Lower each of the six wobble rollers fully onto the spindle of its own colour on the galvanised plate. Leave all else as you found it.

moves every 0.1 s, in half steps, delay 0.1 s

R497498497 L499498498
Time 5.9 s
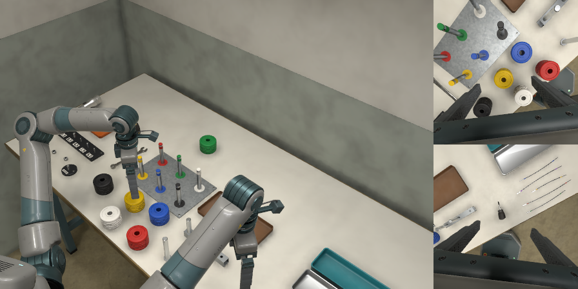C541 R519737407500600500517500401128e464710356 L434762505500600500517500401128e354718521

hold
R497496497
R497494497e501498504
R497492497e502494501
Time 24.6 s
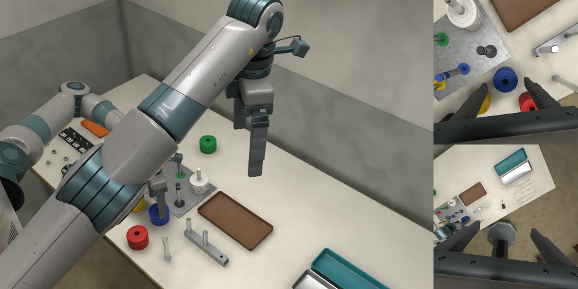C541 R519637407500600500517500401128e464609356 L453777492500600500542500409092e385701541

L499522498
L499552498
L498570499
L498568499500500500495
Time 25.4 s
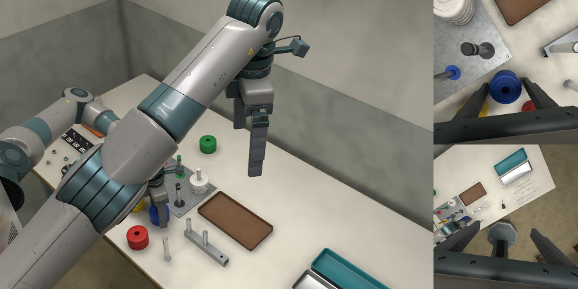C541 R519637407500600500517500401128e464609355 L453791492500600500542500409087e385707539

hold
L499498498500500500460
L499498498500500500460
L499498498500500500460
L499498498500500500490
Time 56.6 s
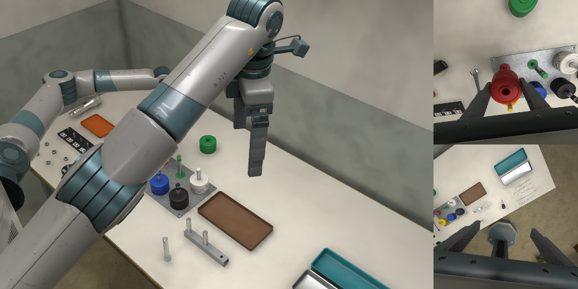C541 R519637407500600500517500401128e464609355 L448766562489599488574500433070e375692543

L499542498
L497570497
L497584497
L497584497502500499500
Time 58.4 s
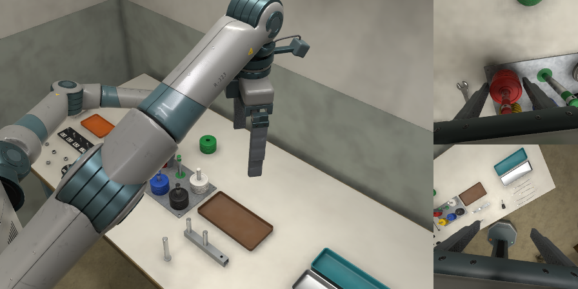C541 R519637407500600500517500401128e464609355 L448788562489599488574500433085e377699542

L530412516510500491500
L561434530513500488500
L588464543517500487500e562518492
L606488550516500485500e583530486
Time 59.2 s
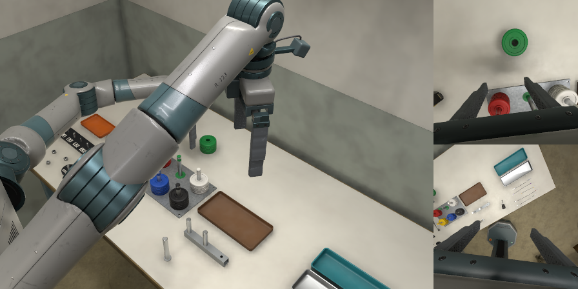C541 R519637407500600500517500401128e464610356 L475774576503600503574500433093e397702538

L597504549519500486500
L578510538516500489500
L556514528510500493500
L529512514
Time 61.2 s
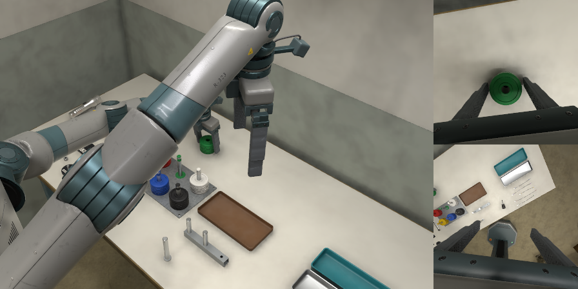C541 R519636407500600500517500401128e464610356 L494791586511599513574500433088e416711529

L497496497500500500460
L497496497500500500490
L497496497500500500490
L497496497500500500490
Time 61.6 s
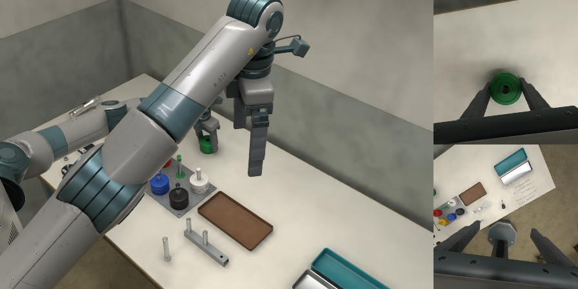C541 R519637407500600500517500401128e464610356 L494791586511599513574501433070e416711529

hold
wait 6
L496496495
hold
hold
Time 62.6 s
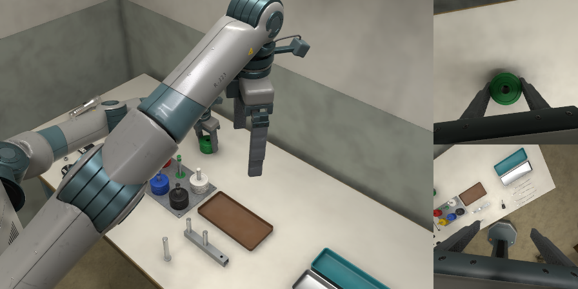C541 R519637407500600500517500401128e464610356 L494791586511598513574501433069e416711529

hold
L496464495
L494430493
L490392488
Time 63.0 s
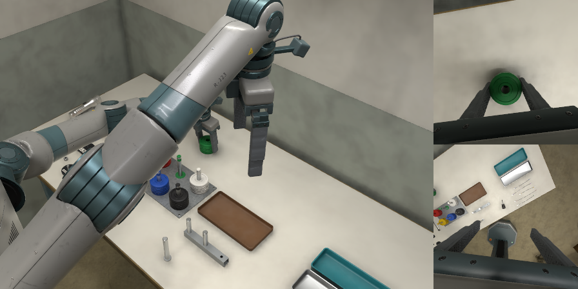C541 R519637407500600500517500401128e464610356 L494789585511599513574501433069e414709530

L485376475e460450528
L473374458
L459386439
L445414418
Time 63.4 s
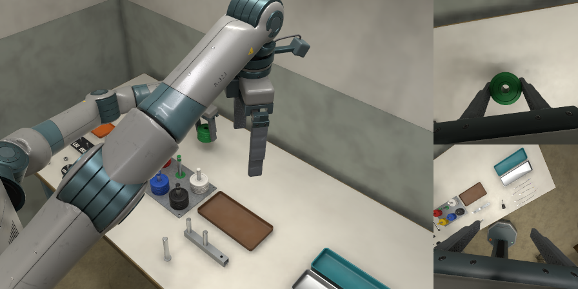C541 R519636407500600500517500401128e464609355 L491769581511598514574501433069e403701537

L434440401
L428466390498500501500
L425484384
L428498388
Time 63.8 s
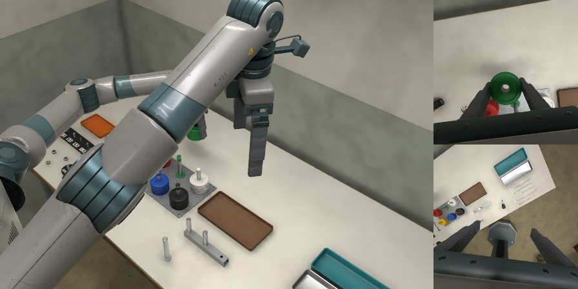C541 R519637407500600500517500401128e464610356 L480759565512598515574501433069e386696541

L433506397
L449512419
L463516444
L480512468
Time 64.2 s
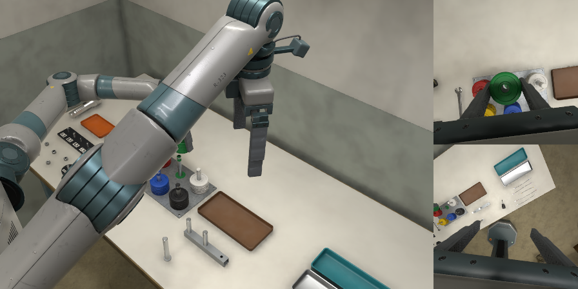C541 R519636407500600500517500401128e464610356 L470760548512598514574501433069e376692543

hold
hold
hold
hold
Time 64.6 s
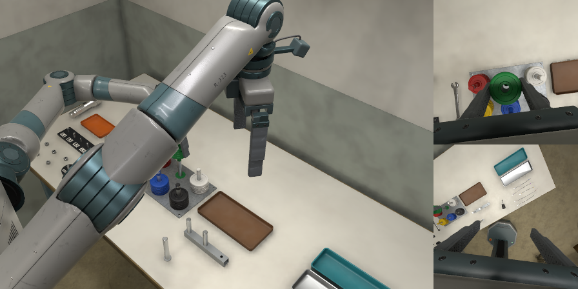C541 R519637407500600500517500401128e464610356 L468762546511599513574501433069e376692543

L498502499508500491500
L500508500515500485500
L499510498515500487500
L499506498
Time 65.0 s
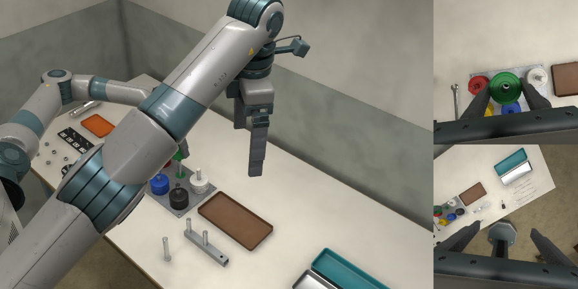C541 R519637407500600500517500401128e464610356 L468763546517597519574500433069e373691543

L499508498
L499512498
L499510496
hold
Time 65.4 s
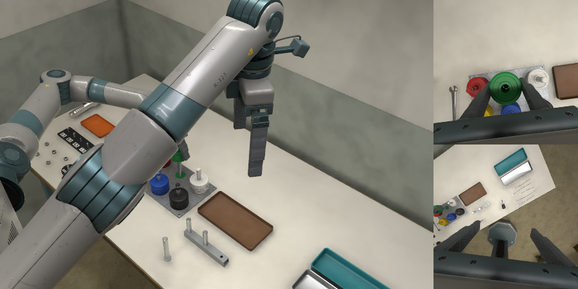C541 R519637407500600500517500401128e464610356 L469766546517596520574501433069e373692543

hold
hold
hold
L497518497
L497542497
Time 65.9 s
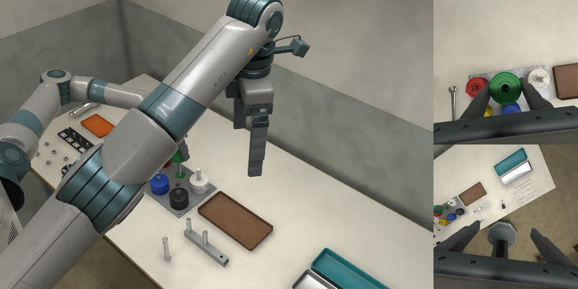C541 R519637407500600500517500401128e464610356 L468766546518596520574501433069e373692543

L497570497
L497584497
L497584497
L497574497e513524496
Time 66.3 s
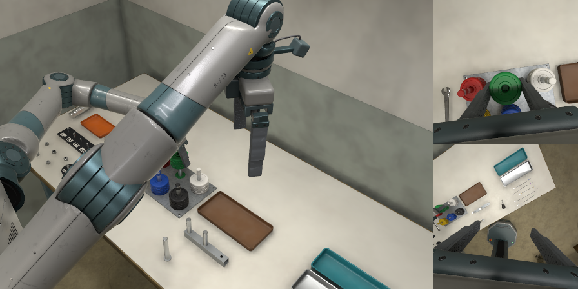C541 R519637407500600500517500401128e464610356 L469779546517596520574501433070e374696542

L497554497
L497536497
L497520497
L497512497500500500515
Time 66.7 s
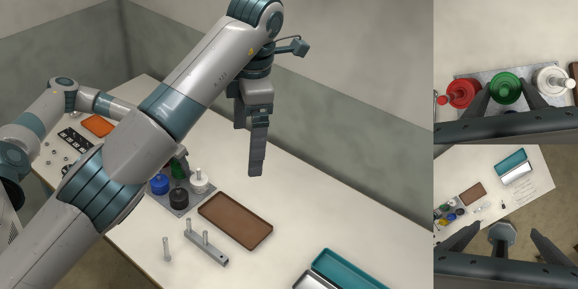C541 R519637407500600500517500401128e464610356 L468789546518596520574501433069e376699542

hold
hold
hold
hold
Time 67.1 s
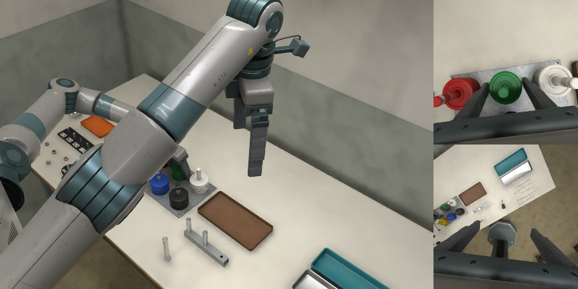C541 R519637407500600500517500401128e464610356 L468790546518596520574501433084e376699542

L500496500
hold
hold
hold
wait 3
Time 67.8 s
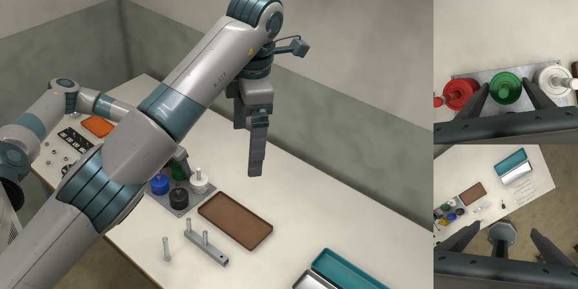C541 R519637407500600500517500401128e464610356 L468790546518596520574501433084e376699542

L500498500
hold
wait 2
L497474497
L497448497
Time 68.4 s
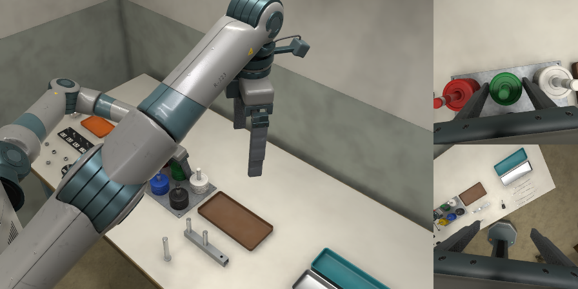C541 R519637407500600500517500401128e464610356 L469790546517596520574501433084e376699542

L498416499
L499400498500500500540
L499390496500500500540
L494390493500500500540
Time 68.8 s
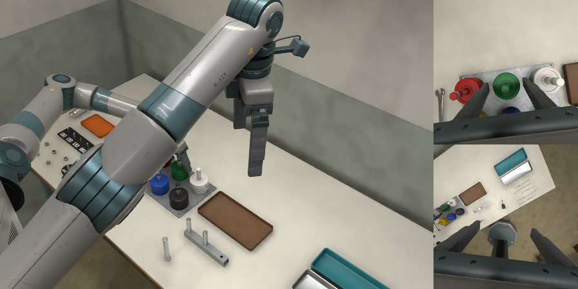C541 R519637407500600500517500401128e464610356 L469776546518596521574500433101e373693543

L484398480500500500511
L472410469
L466432460
L466454462
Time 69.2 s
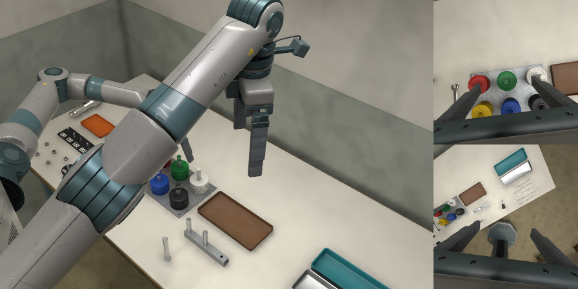C541 R519637407500600500517500401128e464610356 L466759543518596521574500433128e369687543

L475476472498500501500
hold
hold
hold
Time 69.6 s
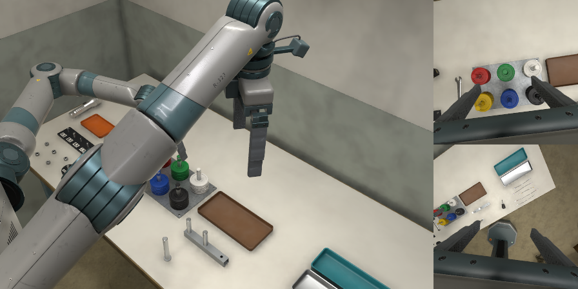C541 R519637407500600500517500401128e464610356 L462755539518596520574500433128e367685543

hold
hold
hold
hold
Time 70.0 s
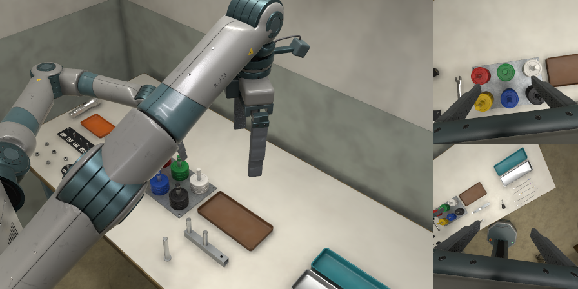C541 R519637407500600500517500401128e464610356 L462755539518596520574500433128e367685543

hold
hold
hold
hold
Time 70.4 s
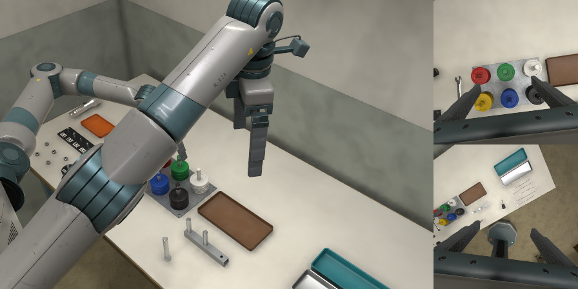C541 R519637407500600500517500401128e464610356 L462755539518596520574500433128e367685543

hold
hold
hold
hold
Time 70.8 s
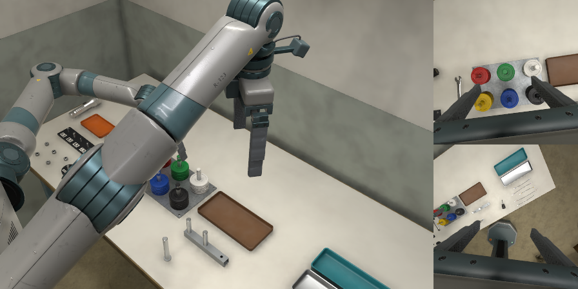C541 R519637407500600500517500401128e464610356 L462755539518596520574500433128e367685543

done
